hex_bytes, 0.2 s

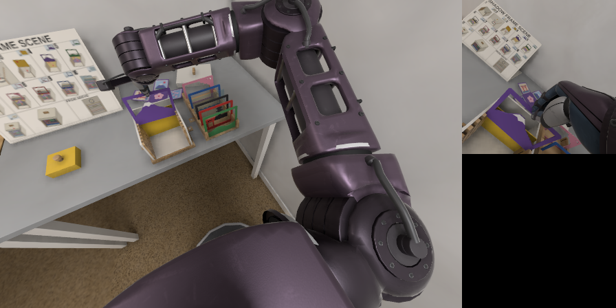R -254 296 397, -16 98 15, -50 -21 84, 0, tips 13 37 103, 19 45 105, 5 45 105, -8 36 47, -18 35 43. Base. Camera 500, 0 85 52, 100 0 0

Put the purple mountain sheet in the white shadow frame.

80F7EF8518077C47F3FF1800800800800800800800800800800800800800800800800800800
